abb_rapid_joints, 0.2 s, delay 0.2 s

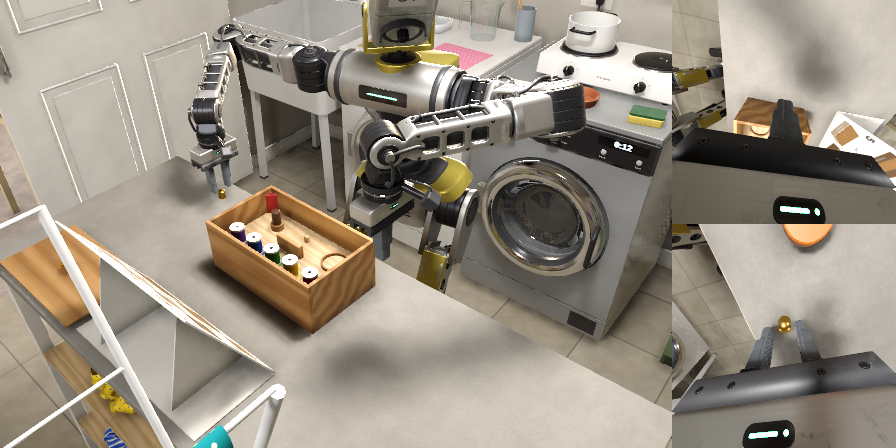R joints 81 103 -95 132 82 -78 -48, 258 -394 38, 0 0 -100, 98 -21 0, 32. L joints 121 39 -114 92 114 -86 -55, 473 197 202, 0 0 -100, 98 -20 1, 0. Torso joints 389. Base. Camera 1171 576 852, -67 -45 -59, -53 85 -5
T_ROB_R: MoveAbsJ [80.6,102.6,-95.1,131.8,81.8,-78.1,-48.1], vmax, fine, tool0;
T_ROB_R: g_MoveTo 31.9;
T_ROB_L: MoveAbsJ [121.2,38.9,-114.2,91.9,113.6,-85.9,-54.7], vmax, fine, tool0;
T_ROB_L: g_MoveTo 0.0;
Set_torso [389.5];
Set_base [0.0,0.0,0.0];

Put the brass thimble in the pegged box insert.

T_ROB_R: MoveAbsJ [78.0,101.1,-97.8,130.6,78.6,-73.8,-47.2], vmax, fine, tool0;
Set_base [0.0,-0.1,0.0];
